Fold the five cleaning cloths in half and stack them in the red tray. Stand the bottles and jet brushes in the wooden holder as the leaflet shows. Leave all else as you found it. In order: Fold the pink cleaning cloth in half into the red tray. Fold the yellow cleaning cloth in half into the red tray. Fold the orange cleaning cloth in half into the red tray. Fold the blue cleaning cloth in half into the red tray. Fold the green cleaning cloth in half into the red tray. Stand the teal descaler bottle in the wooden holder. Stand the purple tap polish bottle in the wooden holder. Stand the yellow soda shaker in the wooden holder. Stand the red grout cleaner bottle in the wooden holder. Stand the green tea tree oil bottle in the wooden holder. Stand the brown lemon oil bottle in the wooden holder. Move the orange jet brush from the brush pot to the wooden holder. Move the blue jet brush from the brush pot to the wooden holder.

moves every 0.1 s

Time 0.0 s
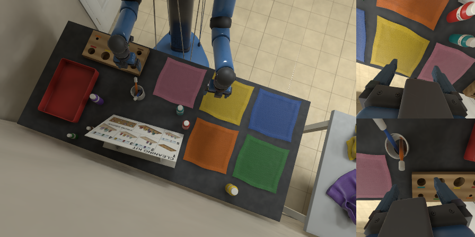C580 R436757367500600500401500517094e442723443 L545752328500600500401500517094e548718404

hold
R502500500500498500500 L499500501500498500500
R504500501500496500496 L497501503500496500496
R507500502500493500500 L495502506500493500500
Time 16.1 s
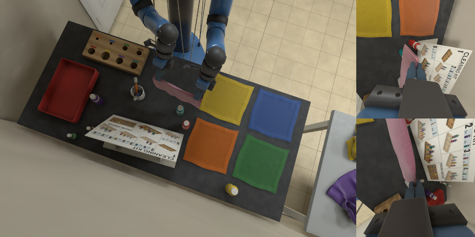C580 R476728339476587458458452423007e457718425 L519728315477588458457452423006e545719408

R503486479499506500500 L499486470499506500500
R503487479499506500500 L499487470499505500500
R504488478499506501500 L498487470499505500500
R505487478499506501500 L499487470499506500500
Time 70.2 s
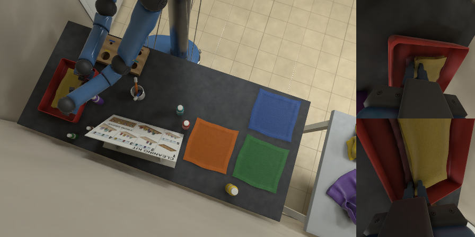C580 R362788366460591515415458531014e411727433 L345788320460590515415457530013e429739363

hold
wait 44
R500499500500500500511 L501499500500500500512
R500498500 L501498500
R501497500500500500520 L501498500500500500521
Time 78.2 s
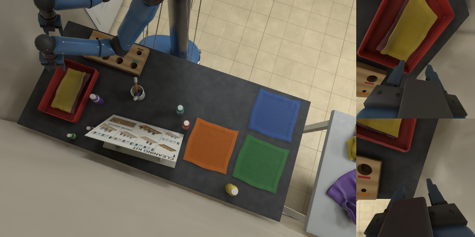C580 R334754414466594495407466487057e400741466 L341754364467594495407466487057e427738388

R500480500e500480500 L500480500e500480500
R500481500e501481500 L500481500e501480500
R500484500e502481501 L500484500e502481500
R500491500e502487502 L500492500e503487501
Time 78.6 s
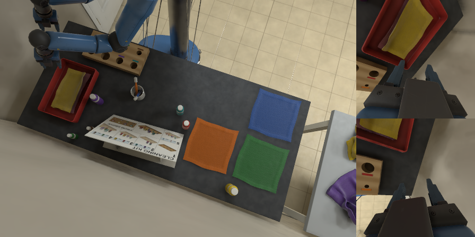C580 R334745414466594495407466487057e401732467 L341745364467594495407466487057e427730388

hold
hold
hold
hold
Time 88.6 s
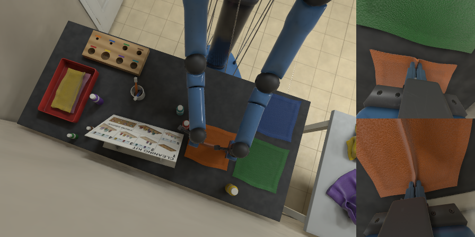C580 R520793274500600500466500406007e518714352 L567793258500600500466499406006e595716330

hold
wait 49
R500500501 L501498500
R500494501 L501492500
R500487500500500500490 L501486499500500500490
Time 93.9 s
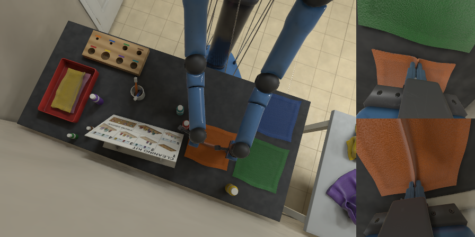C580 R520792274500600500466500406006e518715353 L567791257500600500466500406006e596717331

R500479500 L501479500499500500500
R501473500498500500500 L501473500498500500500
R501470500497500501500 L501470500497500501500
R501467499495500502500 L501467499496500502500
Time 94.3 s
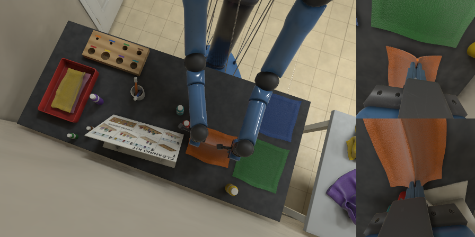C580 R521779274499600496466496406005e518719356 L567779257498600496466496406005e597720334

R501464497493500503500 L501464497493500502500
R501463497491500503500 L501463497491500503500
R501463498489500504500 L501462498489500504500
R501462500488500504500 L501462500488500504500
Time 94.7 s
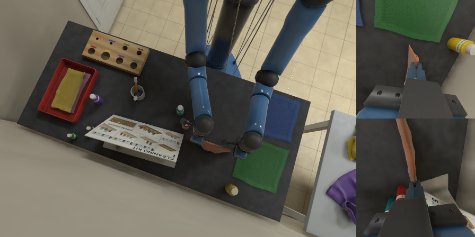C580 R521763273494598481467480408005e519723361 L568762256493598481467480408005e599725338

R501462501488500504500 L501462501487500504500
R500462502487501505500 L501462502487500504500
R500463503487501505500 L501463502488501504500
R500464506488501504500 L499464504488501504500
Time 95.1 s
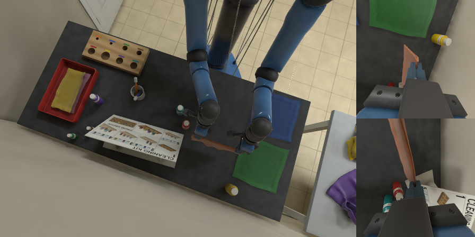C580 R521748274487593465468463413005e521727366 L568747257487593465468463413005e601729344

R499464508490502504500 L497464505489502504500
R497467510492503503500 L496468506492503503500
R496471511493503503500 L494471506494503502500
R496477511495503502500 L493476505495503502500
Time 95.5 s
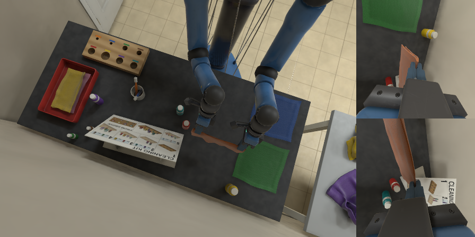C580 R520733278481586453467450420005e522729370 L567732259481587454467450420005e601730346

R496481511497504501500 L494481505496503501500
R497485509498503501500 L495485504497503501500
R498489506499502501500 L496489503
R498495503499502501500 L498494502499501500500
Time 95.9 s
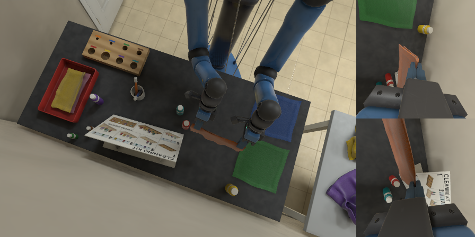C580 R519725282478584451464446424005e523729370 L564725261478584451465446423005e600729345

R499499501 L500498500500501500500
hold
hold
L500500500499500500500
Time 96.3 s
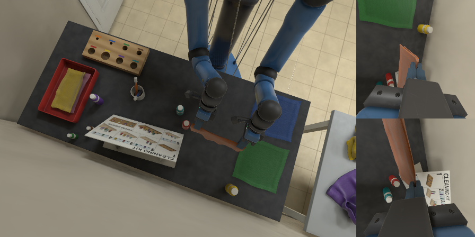C580 R519726282477584451464446424005e523729370 L564725261477584451464446424005e600729345

hold
L500500501 B500498497
B501490487
B502477472
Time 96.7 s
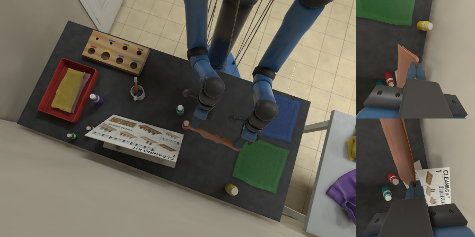C580 R514725284475584452462446425005e520729371 L558725262475584452463446425005e597729345

B502465458
B502455446
B502448437
B502443432
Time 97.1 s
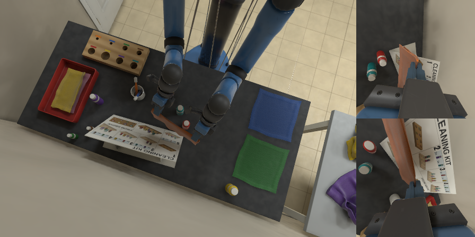C580 R468726302468584457449446433005e494729385 L508725272468584457450446433005e566729346

B502444432
B502447435
B501453441
B501460450
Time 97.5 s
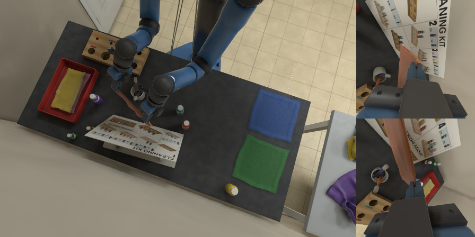C580 R428726328461584463438446443005e465729408 L462725292461584463439446443005e527729356

B502470462
B502482477
B501493490
B504495491
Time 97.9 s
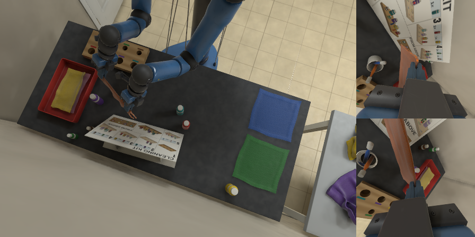C580 R411726343458584466434446448005e454730419 L442725304458584466434446448005e513729362

B510488480
B517478467
B522468455
B526461445
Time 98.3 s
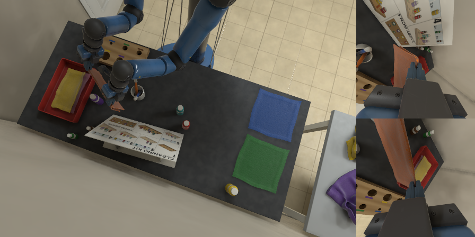C580 R388725356454584472429446456005e442729426 L415725314453584472429445456005e495729364

B528457439
B528457437
B528458438
B526460441
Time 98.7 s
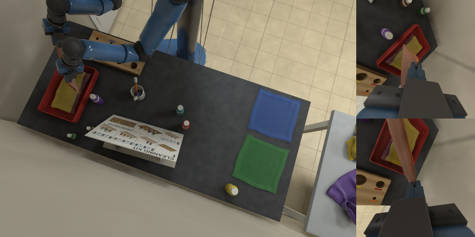C580 R350726389450584481421446470005e417729446 L368725342449584481421446470005e457729375

B524464446
B520470455
B516478466
B510486478
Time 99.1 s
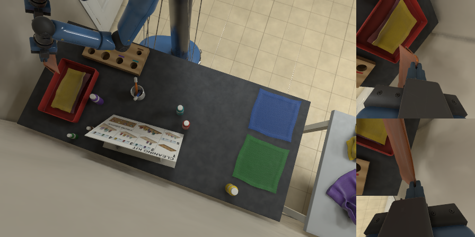C580 R328726414448584487418446481005e402729464 L340725366448584487418446481005e431729388

B504495491
L506498496
R505497497
hold
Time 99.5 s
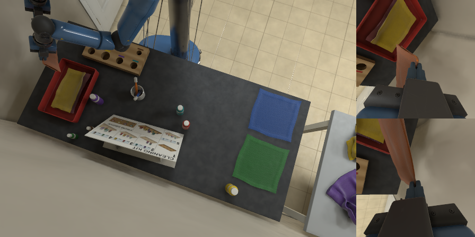C580 R330725414447584488418446481005e401729465 L341725366447584488418446481005e429729389

hold
hold
hold
hold
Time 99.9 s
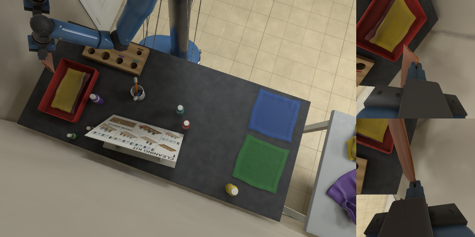C580 R328726415447584488418446481005e400729465 L340725366447584488418446481005e429729389

hold
hold
hold
hold
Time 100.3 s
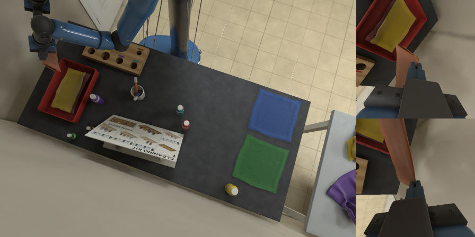C580 R329725414447584488418446481005e401729465 L341725366447584488418446481005e429729389

hold
hold
hold
hold
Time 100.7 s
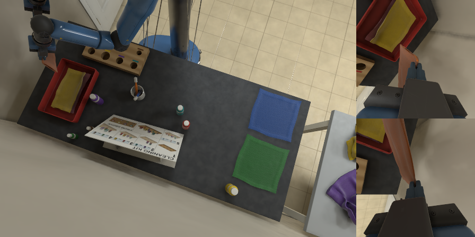C580 R329725415447584488418446481005e400729465 L340725366447584488418446481005e429729389

hold
hold
hold
hold
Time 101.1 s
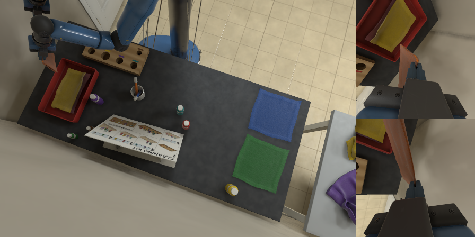C580 R329725415447584488418446481005e400729465 L340725366447584488418446481005e429729389

hold
hold
hold
hold
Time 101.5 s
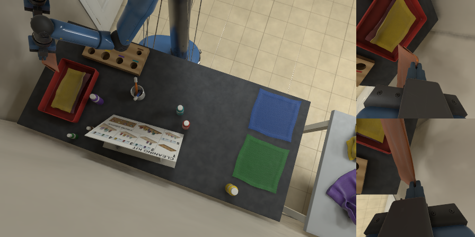C580 R329725415447584488418446481005e400729465 L340725366447584488418446481005e429729389

hold
hold
hold
hold
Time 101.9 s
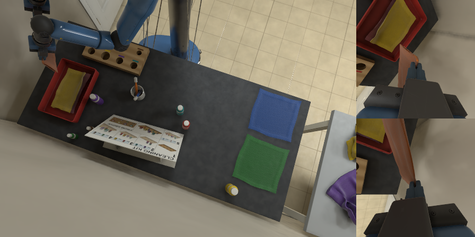C580 R329725415447584488418446481005e400729465 L340725366447584488418446481005e429729389

hold
hold
hold
hold
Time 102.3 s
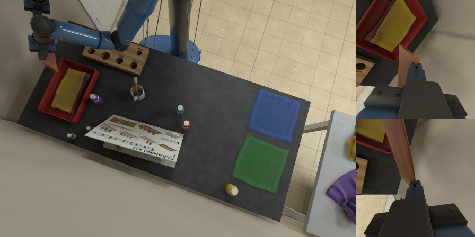C580 R329725415447584488418446481005e400729465 L340725366447584488418446481005e429729389

hold
hold
hold
hold
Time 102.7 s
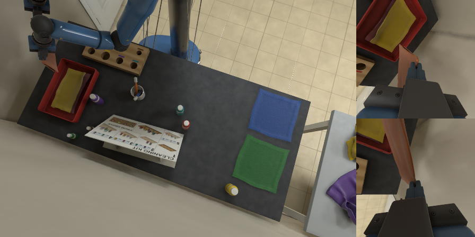C580 R329725415447584488418446481005e400729465 L340725366447584488418446481005e429729389

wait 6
R500501500 L500501500
R500507500e500508500 L500507500e500508500
R500516500e500517500 L501516500e500517500
R500522500e501522501 L500522500e501522500
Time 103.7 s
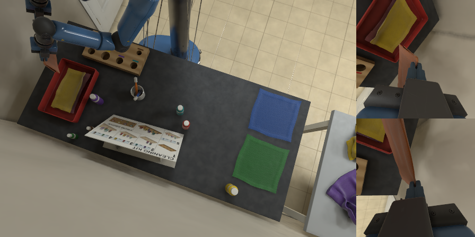C580 R329729415447584488418446481005e401733465 L340729366447584488418446481005e429733389

R500525500e502522502 L500525500e502522501
R500523500e501521502 L500523500e502521501
R500520501e500520500 L500520500e500520500
R501518501e499520500 L500518500e499520500
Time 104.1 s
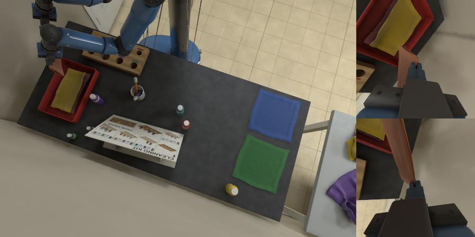C580 R329739415447584488418446481005e401743466 L340738366447584488418446481005e430743389

R501514500e498519498 L500514500e497518499
R500507500e497511497 L500507500e497511499
hold
hold
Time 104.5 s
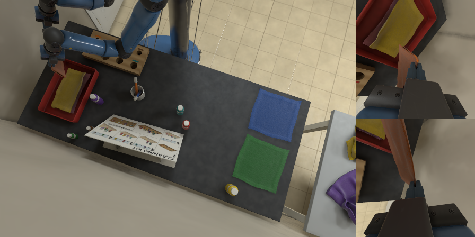C580 R329744415447584488418446481005e400748465 L340743366447584488418446481005e428748389

hold
hold
hold
hold
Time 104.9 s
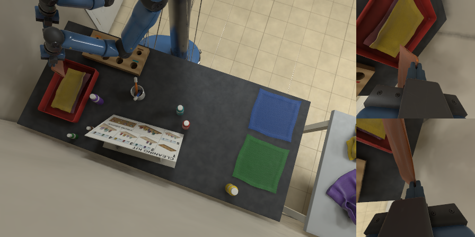C580 R329744415447584488418446481005e401748465 L340743366447584488418446481005e429748389

hold
hold
hold
hold
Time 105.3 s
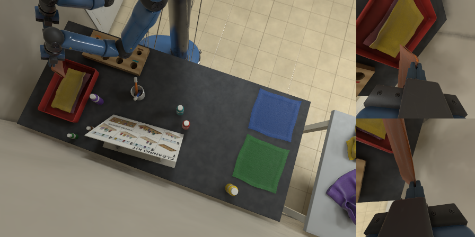C580 R329744415447584488418446481005e401748465 L340744366447584488418446481005e429748389

hold
hold
hold
hold
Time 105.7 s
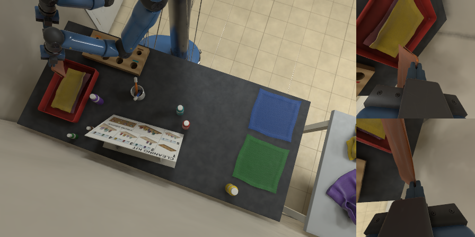C580 R329744415447584488418446481005e401748465 L340744366447584488418446481005e429748389

hold
hold
hold
hold
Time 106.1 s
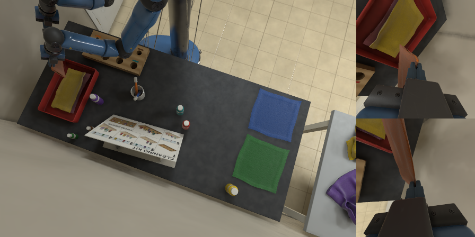C580 R329744415447584488418446481005e401748465 L340744366447584488418446481005e429748389

hold
hold
hold
hold
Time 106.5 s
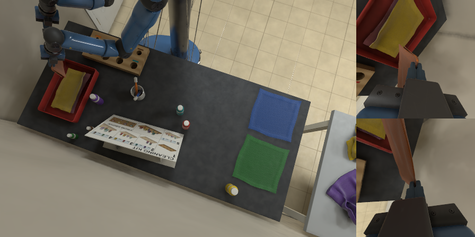C580 R329744415447584488418446481005e401748465 L340744366447584488418446481005e429748389

hold
hold
hold
hold
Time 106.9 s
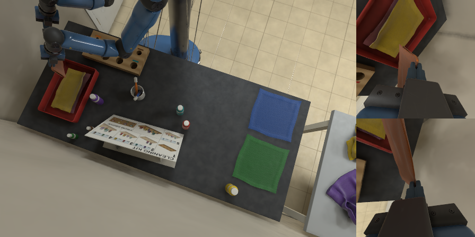C580 R329744415447584488418446481005e401748465 L340744366447584488418446481005e429748389

hold
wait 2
R501499497500502500500 L498499496500502500500
R502499493500504500500 L496499492500504500500
R502500489500506500500 L493500487500506500500
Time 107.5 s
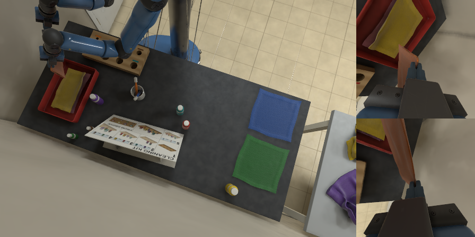C580 R329744413447584489417446484005e401747464 L339743364447584489418446483005e428747388

R503500486500508500500 L490500484500508500500
R504500483500509500500 L488500480500509500500
R505500480500510500500 L487500478499510500500
R505499478500511500500 L486500477499511500500
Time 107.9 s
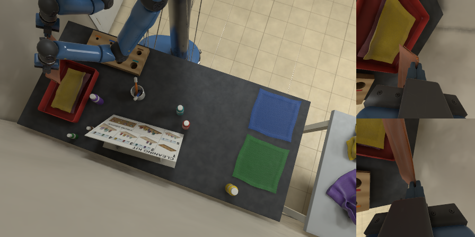C580 R331744406446584497416446495005e401744458 L334744356446584496416446495005e424743381

R505500477500512500500 L485500476500512500500
R505501476499512500500 L485500476500512500500
R506501475499511500500 L486500476500512500500
R506501474500511500500 L486501476500511500500
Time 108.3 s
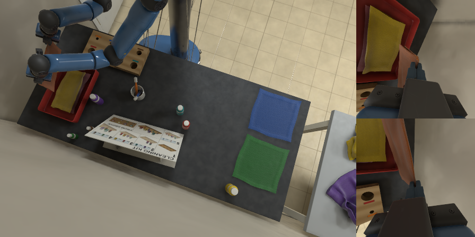C580 R333744395447584506416446510005e400737448 L327744345447584507416447510005e419736373

R505502473500512499500 L486502476499511500500
R505503473499511499500 L487504476499511499500
R505506474499509499500 L488506477500510499500
R504512476499508498500 L490511480499508499500
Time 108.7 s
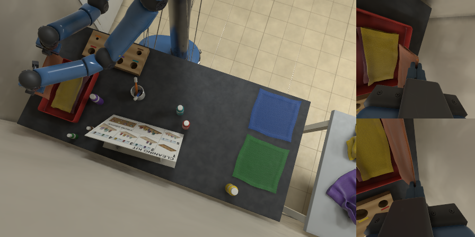C580 R335746383449585515419447524005e400728439 L321746335450585515418448524005e414725364

R504517480499507498500 L493517483499506498500
R505522488499504498500 L499522489499504498500
R506526495 L504525495
R511526497 L511526497
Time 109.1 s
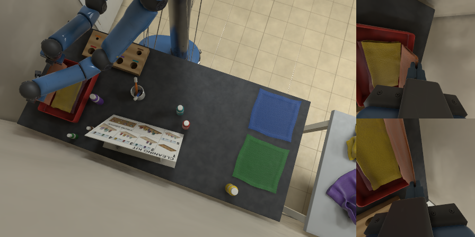C580 R336756376453586518419449530005e400724435 L319756329453586518419450530005e413722361

R516524495 L516524496
R519522494 L519521494
R520520494 L520520493
R520521494 L520521493
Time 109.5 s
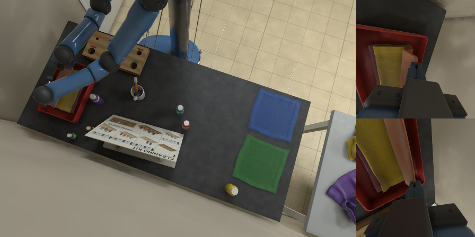C580 R343765374453586517419449530005e405727436 L326765327453586517419450530005e419730362

R520521493 L520521493
R521520493 L521520493
R521519494 L521519493
R521519494 L520519493
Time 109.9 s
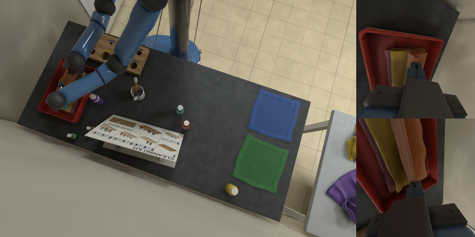C580 R352774371453586517419449530005e409729435 L335774324453586517419450530005e426736362

R520519493 L520519494
R518517494 L518517494
R515514495 L515513495
R511511496 L512510496
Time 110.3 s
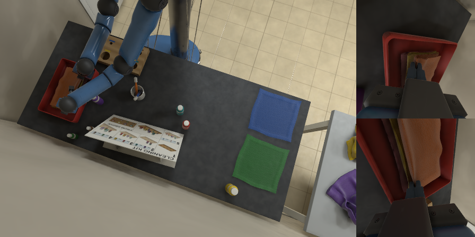C580 R361783368452586518419449530005e413728434 L344783321453586517419450530005e432740363

R508507498 L508508498
R505503499 L504504499
hold
L500500500
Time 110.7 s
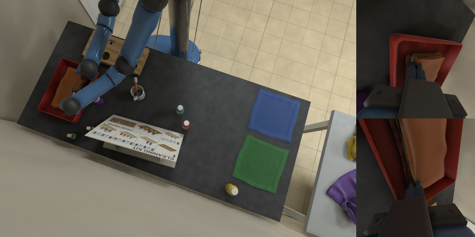C580 R363785367452586517419449530005e414728433 L346785320453586517419450530005e433741363

hold
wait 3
R499500501
hold
hold
